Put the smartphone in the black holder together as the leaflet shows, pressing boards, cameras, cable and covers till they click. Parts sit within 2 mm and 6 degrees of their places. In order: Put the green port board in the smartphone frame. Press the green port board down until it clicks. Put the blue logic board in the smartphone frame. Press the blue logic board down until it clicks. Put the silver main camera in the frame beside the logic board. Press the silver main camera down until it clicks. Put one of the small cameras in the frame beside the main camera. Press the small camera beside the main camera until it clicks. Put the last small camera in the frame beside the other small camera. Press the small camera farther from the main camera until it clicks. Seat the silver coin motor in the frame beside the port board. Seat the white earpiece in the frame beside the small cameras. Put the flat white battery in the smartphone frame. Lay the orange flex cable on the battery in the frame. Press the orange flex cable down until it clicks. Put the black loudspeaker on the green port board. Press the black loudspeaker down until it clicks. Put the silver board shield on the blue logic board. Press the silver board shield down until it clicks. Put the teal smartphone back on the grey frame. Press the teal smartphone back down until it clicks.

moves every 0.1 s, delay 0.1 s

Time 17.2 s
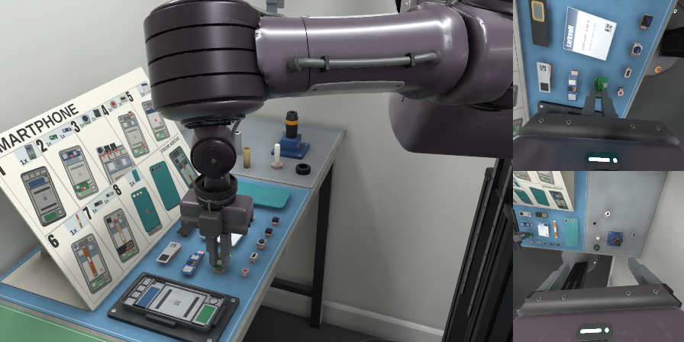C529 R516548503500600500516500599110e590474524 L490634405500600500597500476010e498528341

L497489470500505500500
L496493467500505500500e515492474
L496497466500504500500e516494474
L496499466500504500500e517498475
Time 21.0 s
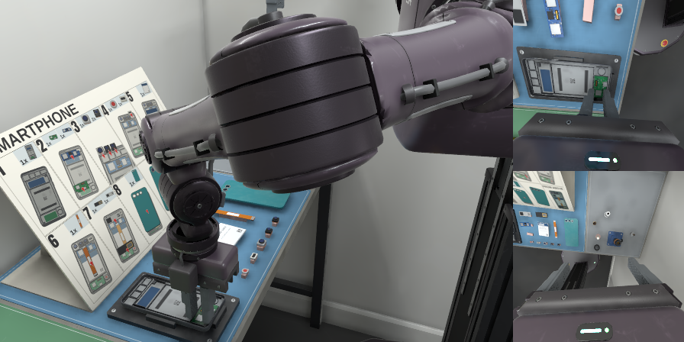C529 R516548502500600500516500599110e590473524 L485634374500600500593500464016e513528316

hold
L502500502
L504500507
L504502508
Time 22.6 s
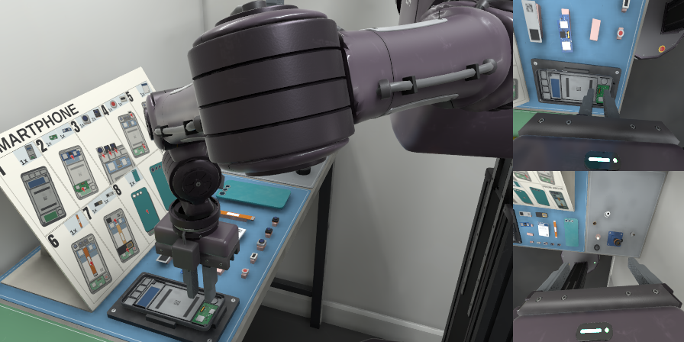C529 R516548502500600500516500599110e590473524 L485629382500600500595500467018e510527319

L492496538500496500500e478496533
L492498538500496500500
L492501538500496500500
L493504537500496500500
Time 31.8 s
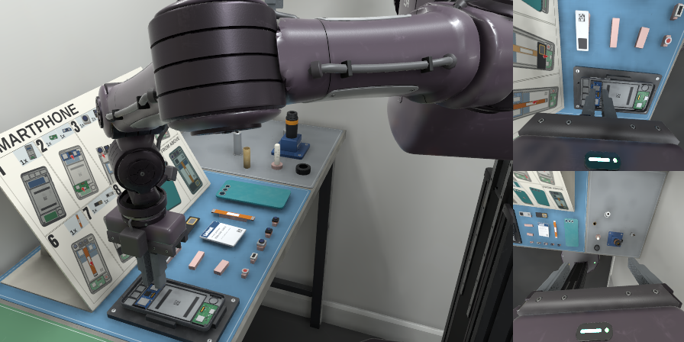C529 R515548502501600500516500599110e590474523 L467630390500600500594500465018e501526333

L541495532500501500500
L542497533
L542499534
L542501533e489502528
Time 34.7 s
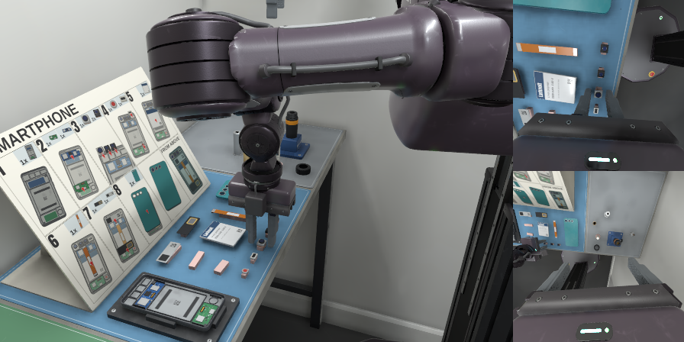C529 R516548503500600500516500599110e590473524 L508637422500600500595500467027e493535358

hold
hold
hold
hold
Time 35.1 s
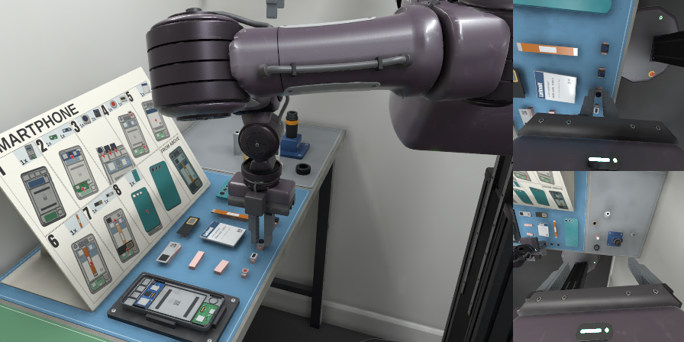C529 R516548503500600500516500599110e590473524 L508637422500600500595500468014e493535358

hold
L501500499500500500497
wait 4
L501500498
hold
hold
L501500499
hold
hold
L501497499
L500493498
L494488494
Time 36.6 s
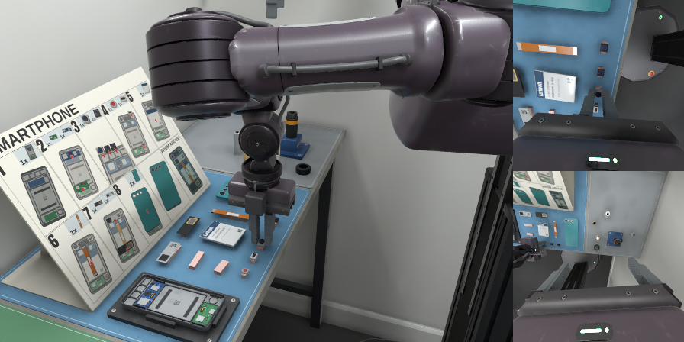C529 R516548503500600500516500599110e590473524 L508636422500600499595500467014e493535358

L487485488
L476486479501501500500
L466489473
L462493469e509488472
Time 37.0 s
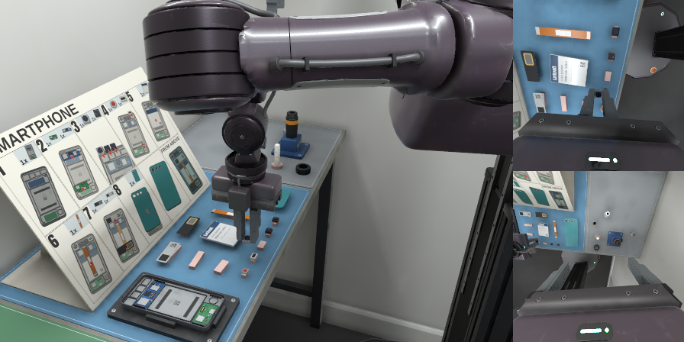C529 R516548503500600500516500599110e590473524 L500630415500600500594500467014e495530350

Re497499499 L462495469
L462495470499501500500
L462497470
L462500469
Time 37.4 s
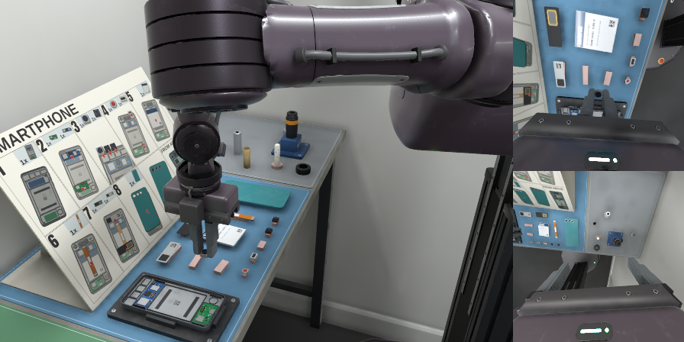C529 R516548503500600500516500599110e590473524 L482628402500600500594499466014e498525340

L462500470501501501500
L463501470
L465502471
L472504477
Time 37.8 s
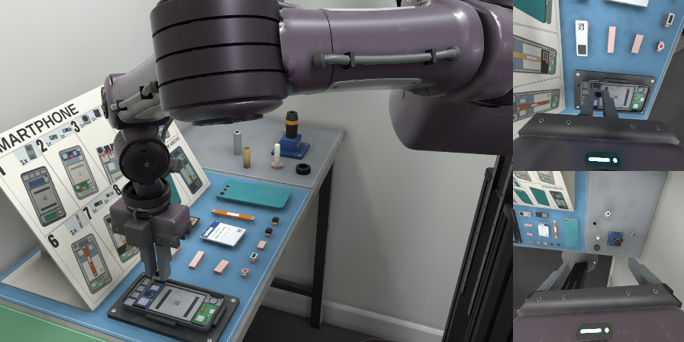C529 R516548502500600500516500599110e590473524 L465629389500600501594500465014e501525334

L480505484
L488504491
L495504495
L499502498499500500500
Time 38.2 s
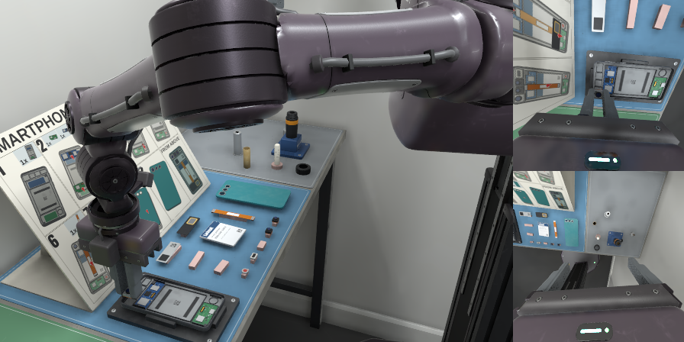C529 R516548503500600500516500599110e590473524 L456631383500600501594500465014e501526334

L501500499
hold
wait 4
L501499501
hold
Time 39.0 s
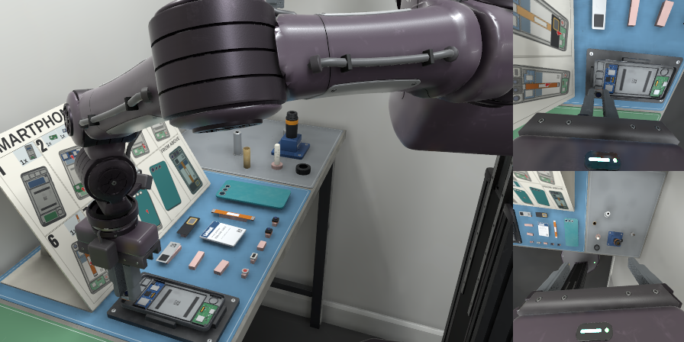C529 R516548503500600500516500599110e590473524 L456631383500600500594500465014e500527334

hold
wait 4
L501502500
L501505500
L501505500
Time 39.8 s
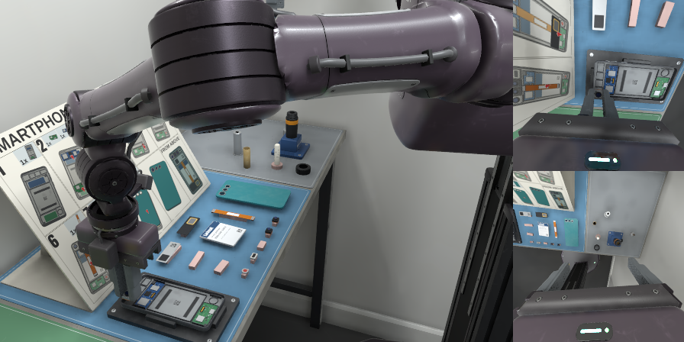C529 R516548503500600500516500599110e590473524 L456632383500600500594500465014e500527335

L501503500500500500506
L501502500
hold
hold
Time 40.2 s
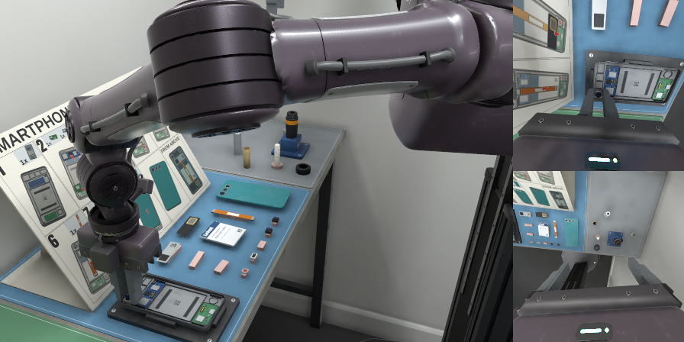C529 R516548503500600500516500599110e590473524 L456634383500600500594500465020e500528335

hold
hold
L501499499
hold
hold
L501499500
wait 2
L501496500
L501494500500500500480
hold
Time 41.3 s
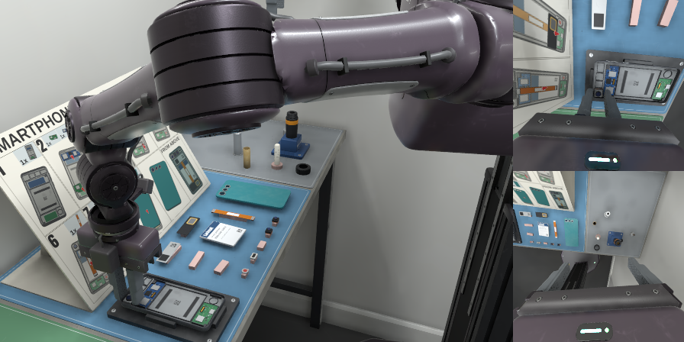C529 R516548503500600500516500599110e590473524 L456633383500600500594500465020e500528335

L501498499
hold
hold
hold
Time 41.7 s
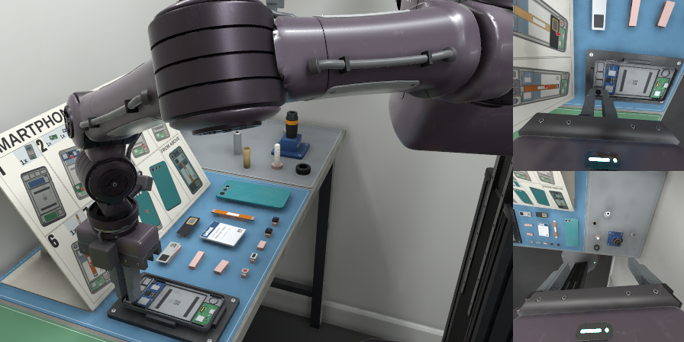C529 R516548503500600500516500599110e590473524 L456632383500600500594500465005e500527335

hold
L501501500
L501502500
L501504499
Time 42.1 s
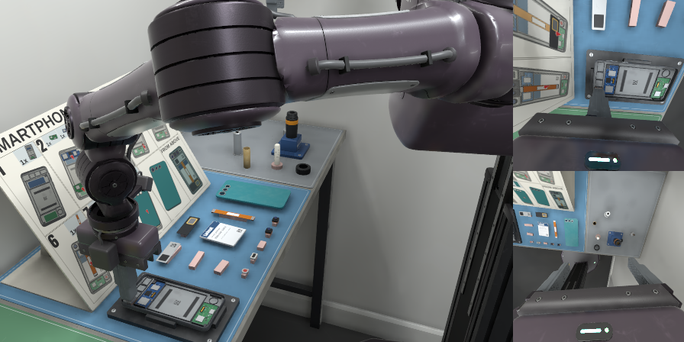C529 R516548503500600500516500599110e590473524 L456633383500600500594500465000e500528335

L501506499
L501506499
L501508499
L501508499500500500500
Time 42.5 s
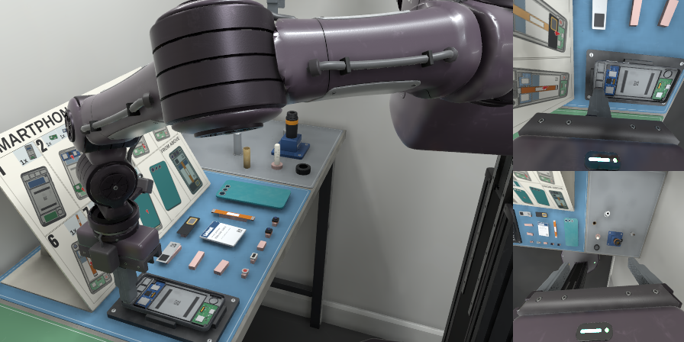C529 R516548503500600500516500599110e590473524 L456633383500600500594500465000e500528335

hold
hold
L501502499
L503497500500500500524
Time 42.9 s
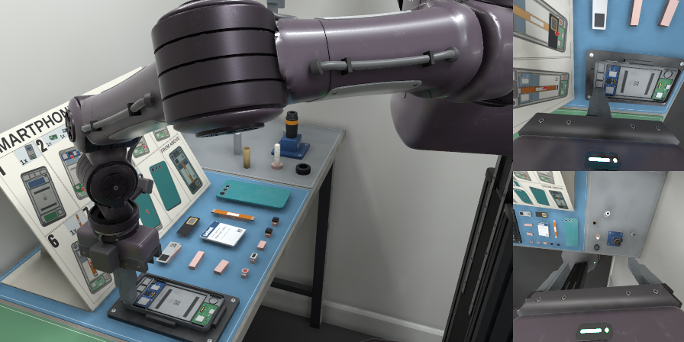C529 R516548503500600500516500599110e590473524 L456633383500600500594500465000e500528335

L509491506e501492499
L517485513
L527486522500501500500
L533490528500502500500
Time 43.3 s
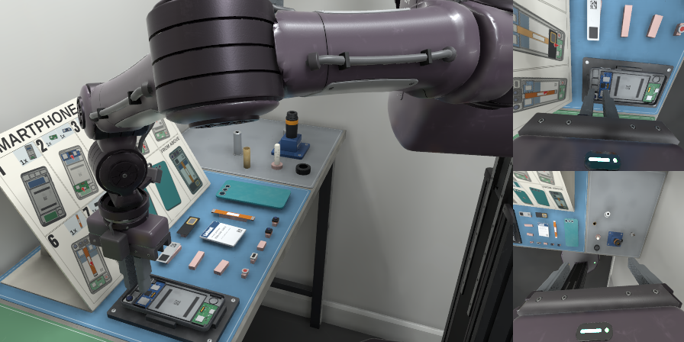C529 R516548502500600500516500599110e590473524 L461630387500600500594500465022e500526335

L535494531
L535497531500501500500
L535498531
L535498530500501500500e492500519
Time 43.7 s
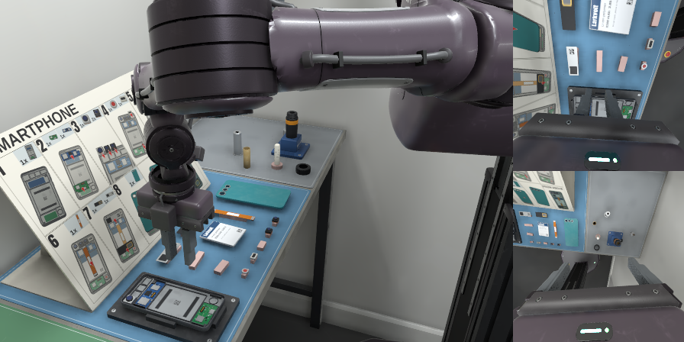C529 R516548503500600500516500599110e590473524 L476627401500600500593500463024e499526337

L536499530e492501520
L536501530501501500500e492503524
L535501530e492505525
L534501531500501500500
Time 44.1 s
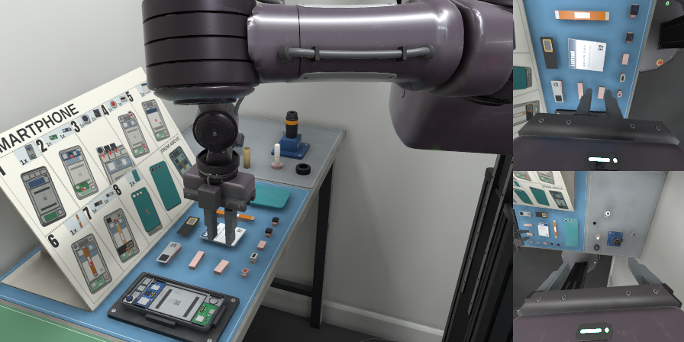C529 R516548503500600500516500599110e590473524 L492627414499600500592501462024e496526346

L536504530500502499500
L534504529
L528504523
L521505516
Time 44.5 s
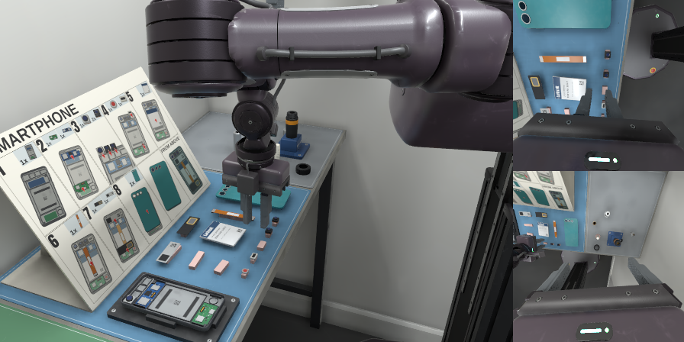C529 R516548503500600500516500599110e590472525 L507629427500600500592500460024e493530360

L513505510
L506504504
L502502501
hold
